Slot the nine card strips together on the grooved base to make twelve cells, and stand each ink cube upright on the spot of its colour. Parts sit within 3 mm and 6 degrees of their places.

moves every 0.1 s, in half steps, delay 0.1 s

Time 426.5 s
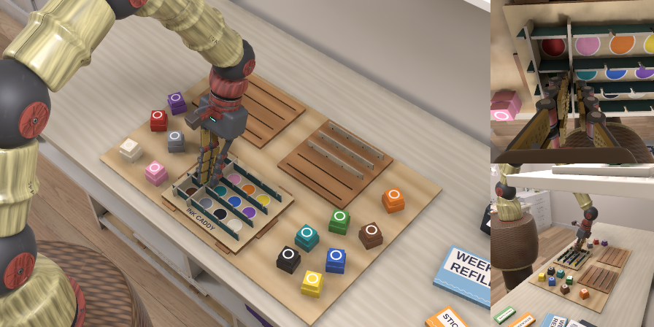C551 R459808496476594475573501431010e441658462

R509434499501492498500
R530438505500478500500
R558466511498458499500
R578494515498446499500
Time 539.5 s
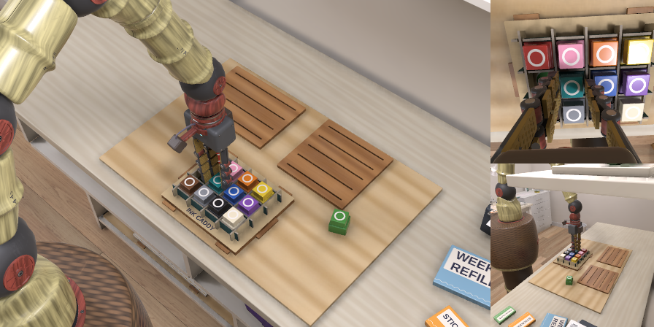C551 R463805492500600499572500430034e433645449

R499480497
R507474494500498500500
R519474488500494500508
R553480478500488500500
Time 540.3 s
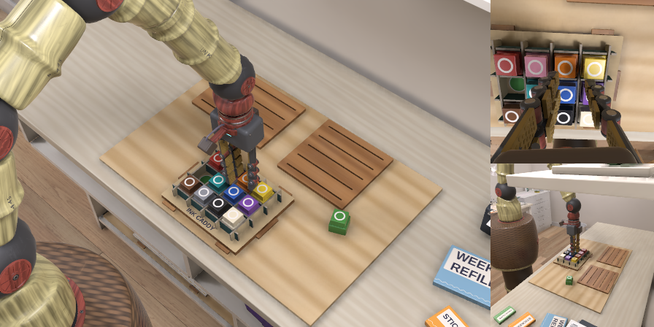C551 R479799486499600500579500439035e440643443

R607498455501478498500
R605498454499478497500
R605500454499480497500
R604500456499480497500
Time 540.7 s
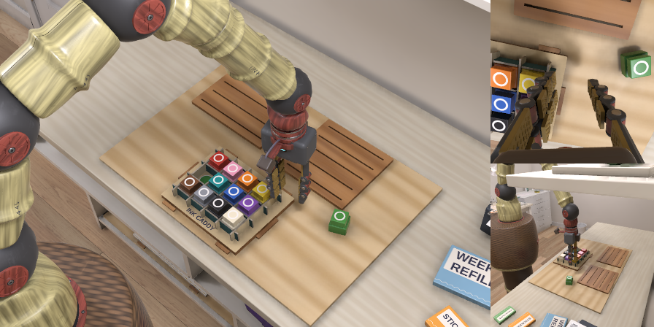C551 R502800477498600500588501453042e452647438

R597502460499480497500
R569506471499486497500
R536510484499492497500
R509508493
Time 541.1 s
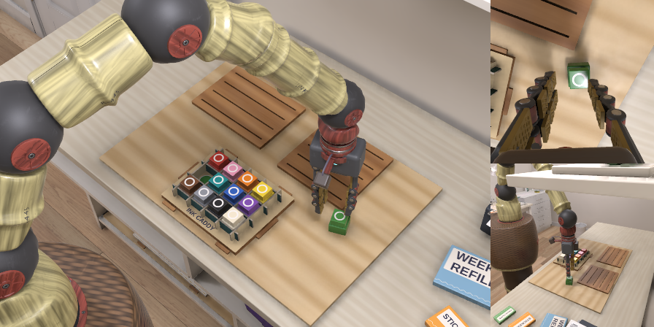C551 R522801469498600500593501464042e463653434

R501500498
hold
hold
R496508500
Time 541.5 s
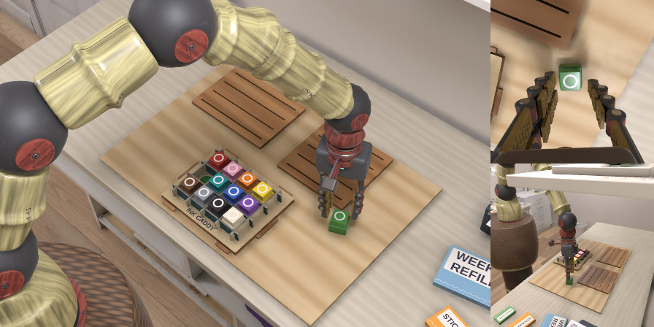C551 R524803468499600499594500466042e464654434

R495518502
R495520502503502499500
R497512501503502499482
R497506497
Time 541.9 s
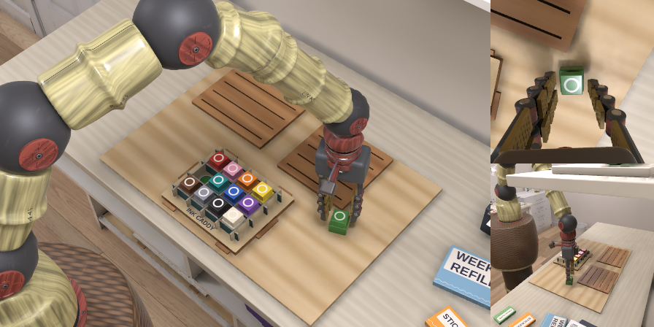C551 R524806469500600500594500465042e465656435

hold
hold
hold
hold
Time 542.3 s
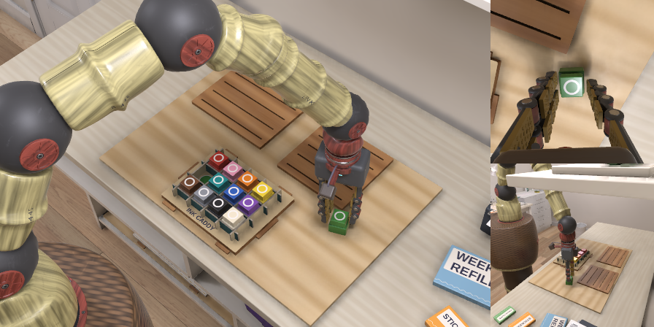C551 R524807469500600500594501465035e466657435

hold
hold
hold
R496482499
R493464502
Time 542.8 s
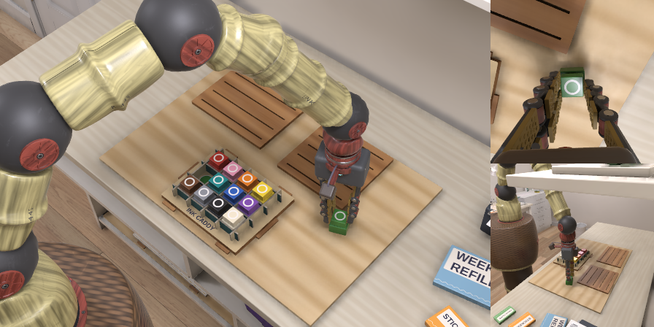C551 R524807469499600500594501465029e466657435

R475438510500502500500
R452426518500508500500
R427436530498512499500
R409458538499514502500
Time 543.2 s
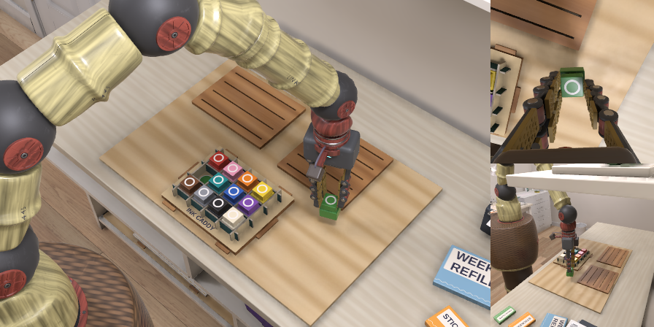C551 R517795472500600500592500461029e459649434

R398480543499516502500
R398490545499518502500
R398494545499518502500
R396494544501518503500
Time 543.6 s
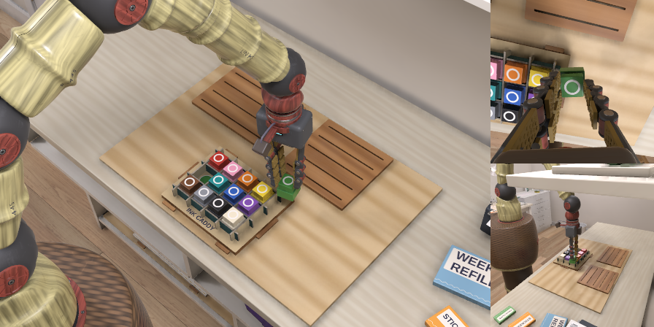C551 R496791481501600499587499451029e446642437

R396494544502518501500
R396494544502518501500
R396494544501516503500
R396498544501516503500
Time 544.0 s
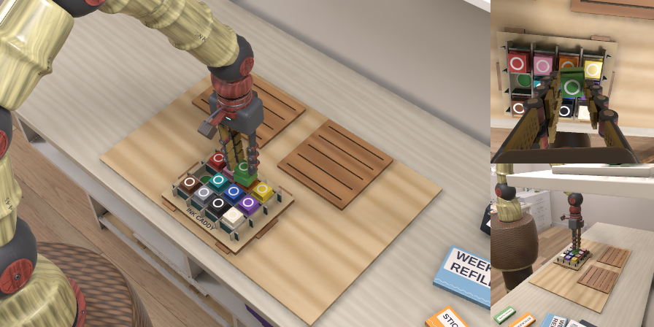C551 R475791490501600499580499440029e435638441

R403506542501516503500
R416514536501516503500
R447522521
R481526506
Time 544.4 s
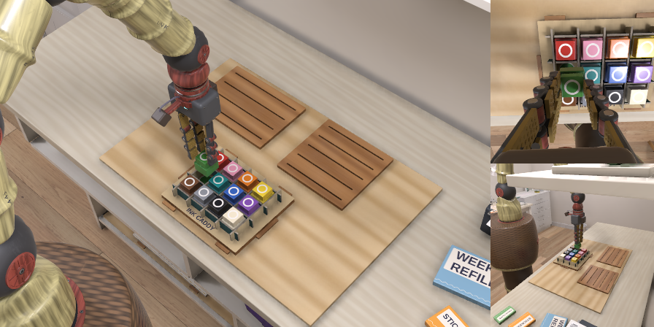C551 R456793499500600499573499431029e426638446

R501520498
R503508497
hold
hold
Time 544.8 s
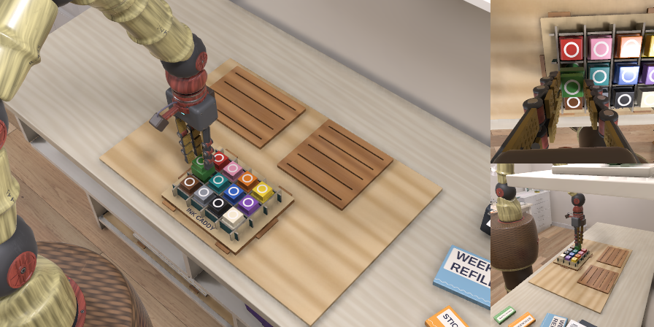C551 R455797499499600499573500431029e426640449

R498504499
R499512502499502497500
R501520503
R499520502
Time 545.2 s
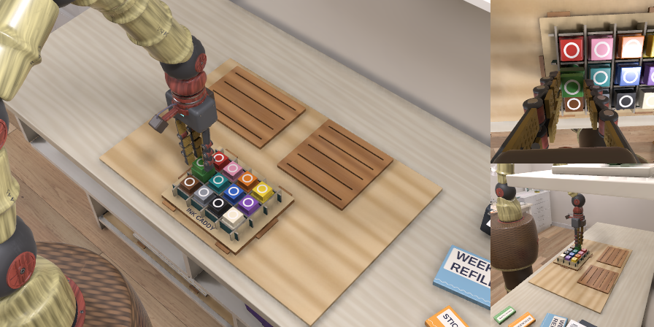C551 R455799499500600499572499431029e426641450

R499520497502500501500
R499516497
R499512497
R501508498500500500510
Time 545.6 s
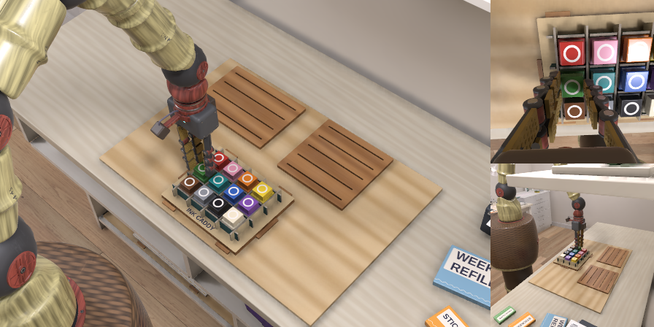C551 R455803500500600499572499430029e428644452

R499504497500500500504
hold
hold
hold
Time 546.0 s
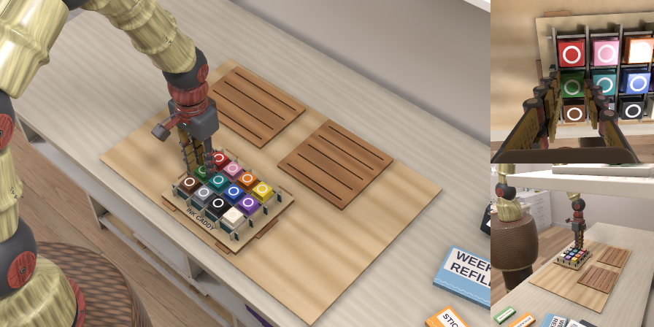C551 R455805499500600499572499430031e428645453

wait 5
R501496498
hold
hold
hold
R499490497
R499480497
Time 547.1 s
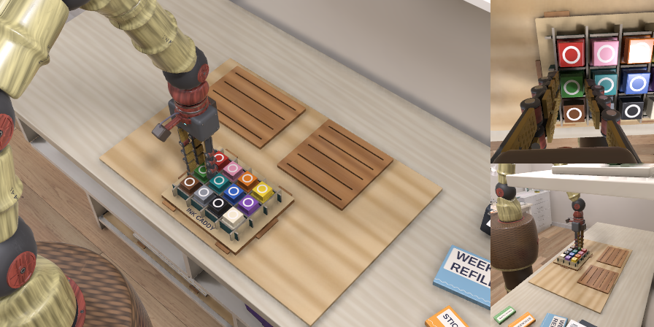C551 R455804499500600499572499430034e428645453

R499470497
R502464494500500500540
R514448480500500500540
R529432462500500500540
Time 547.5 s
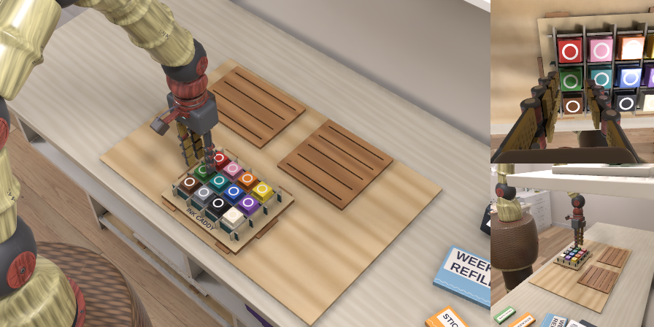C551 R456798499500600499572499431034e427642450

R537428448500500500540
R538434444498500499540
R531450458498500499540
R520468476498500499540
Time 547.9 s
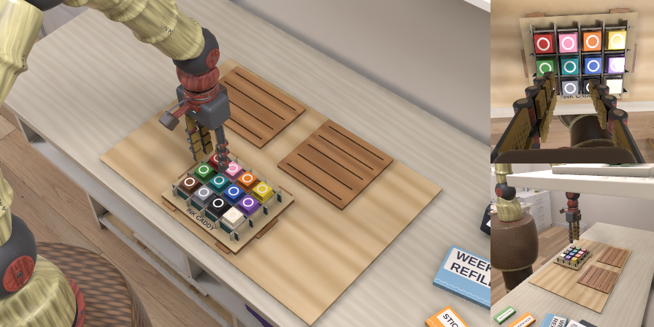C551 R464784489500600500572500431049e426633438

R507486488498500499540
R501494496498500499540
R499496497500500500539
hold
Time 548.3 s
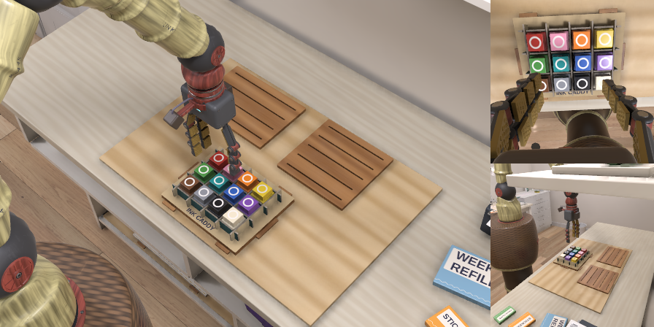C551 R465782487500600499572499431084e426631435

hold
hold
hold
hold
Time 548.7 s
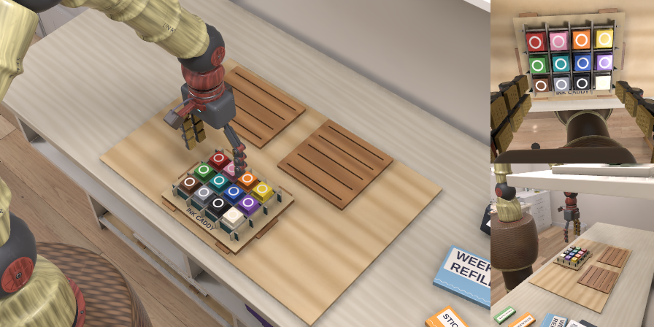C551 R465782486500600499572499431110e426631435

hold
hold
hold
hold
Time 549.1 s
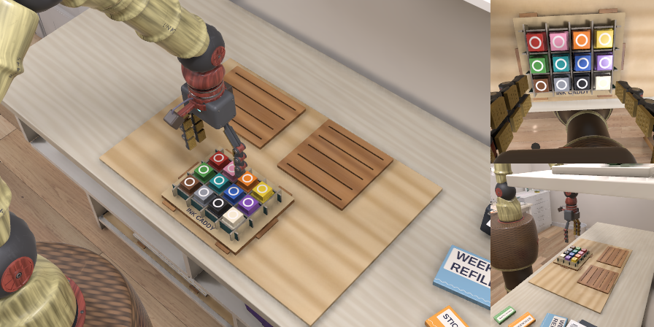C551 R465782487500600499572499431110e426631435

hold
hold
hold
hold
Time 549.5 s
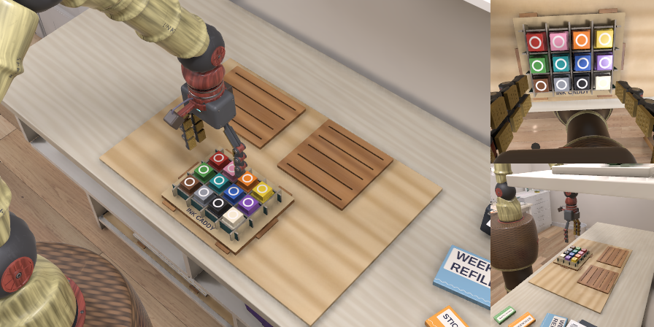C551 R465782486500600499572499431110e426631435

done
